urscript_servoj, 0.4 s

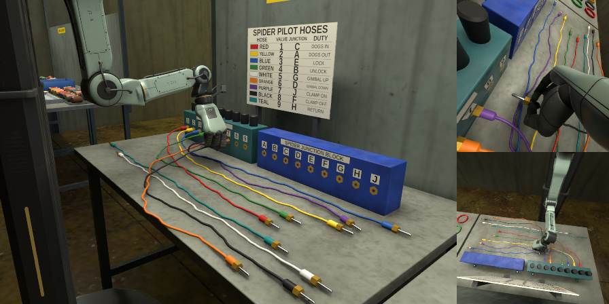R joints -15 -2 102 -18 -98 97, 472 62 64, 3 35 -94, 12 -93 -34, 3, tips 23 40 129, 24 70 131, 8 54 76, -13 52 67. Torso joints 813. Base. Camera 62 -1089 415, 36 89 -29, 93 -38 0
servoj([-0.2636, -0.0405, 1.7807, -0.3062, -1.7158, 1.6945])
rq_move(249)
set_thumb([0.023, 0.040, 0.129])
set_index([0.024, 0.070, 0.131])
set_middle([0.008, 0.054, 0.076])
set_ring([-0.013, 0.052, 0.067])
set_torso([0.813])
set_base([0.000, 0.000, 0.0000])

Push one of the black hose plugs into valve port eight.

servoj([-0.2666, -0.0242, 1.7376, -0.3128, -1.7007, 1.7294])
rq_move(255)
set_thumb([0.022, 0.048, 0.125])
set_index([0.026, 0.060, 0.125])
set_base([0.000, 0.000, -0.0001])
